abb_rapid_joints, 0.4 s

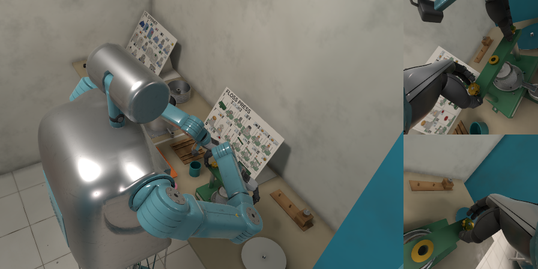R joints 55 12 -75 89 21 -115 121, 461 -103 200, 1 0 -100, 52 -85 0, 44, tips 15 17 124, 24 76 125, 6 76 125. L joints 54 35 -77 108 28 -64 54, 457 86 199, 0 -1 -100, -92 38 0, 44, tips 15 -17 124, 24 -76 125, 6 -76 125. Torso joints 434. Base. Camera -200 -653 1264, 45 58 -68, 84 -53 10
T_ROB_R: MoveAbsJ [54.5,12.3,-75.2,89.0,21.1,-115.2,120.7], vmax, fine, tool0;
T_ROB_R: g_MoveTo 44.1;
T_ROB_R: Set_thumb [15.3,17.1,124.3];
T_ROB_R: Set_index [23.7,76.2,125.4];
T_ROB_R: Set_middle [6.0,76.3,125.4];
T_ROB_L: MoveAbsJ [53.9,35.4,-77.4,107.7,28.2,-64.3,53.7], vmax, fine, tool0;
T_ROB_L: g_MoveTo 44.4;
T_ROB_L: Set_thumb [15.4,-17.0,124.4];
T_ROB_L: Set_index [23.9,-76.2,125.4];
T_ROB_L: Set_middle [6.0,-76.5,125.2];
Set_torso [434.3];
Set_base [0.0,0.0,0.0];

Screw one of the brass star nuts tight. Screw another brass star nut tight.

T_ROB_R: MoveAbsJ [54.5,12.2,-75.2,88.9,21.1,-115.2,120.7], vmax, fine, tool0;
T_ROB_R: g_MoveTo 43.9;
T_ROB_R: Set_thumb [15.7,17.5,124.3];
T_ROB_R: Set_index [23.7,76.0,125.4];
T_ROB_R: Set_middle [5.9,76.4,125.4];
T_ROB_L: MoveAbsJ [49.3,27.0,-73.7,106.9,16.0,-85.9,75.8], vmax, fine, tool0;
T_ROB_L: Set_thumb [15.3,-16.6,124.4];
T_ROB_L: Set_index [23.9,-76.3,125.4];
T_ROB_L: Set_middle [6.0,-76.5,125.1];
Set_base [-0.2,0.1,0.0];
